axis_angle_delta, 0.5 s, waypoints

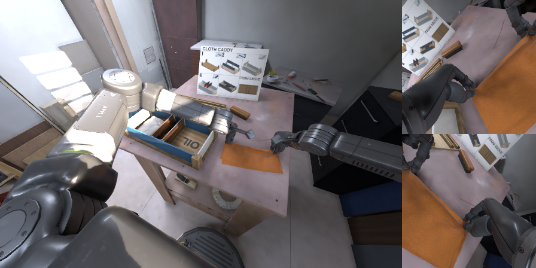R 541 -101 20, -1 0 -100, 92 38 -1, 0, tips 16 38 125, 23 51 126, 3 47 126, -10 43 56, -22 42 51. L 511 102 19, 0 0 -100, -100 9 1, 0, tips 15 -37 125, 25 -50 126, 6 -52 125, -10 -43 56, -22 -42 51. Base. Head 26 45. Camera 83 35 511, 61 31 -73, 43 -90 -2

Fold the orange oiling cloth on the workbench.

right position: 0.0 0.0 -0.1; gripper: 2.2; thumb: -0.1 -1.0 -0.1; index: 0.1 1.3 -0.1; middle: 0.3 1.8 0.0; ring: 0.0 -0.2 1.0; little: 0.1 -0.3 0.7
left position: 0.0 0.0 0.0; gripper: 2.1; thumb: 0.1 0.8 -0.1; index: -0.1 -1.4 0.0; middle: 0.0 -1.3 0.0; ring: 0.0 0.2 0.6; little: 0.1 0.3 0.8
base: 0.0 0.0 0.0
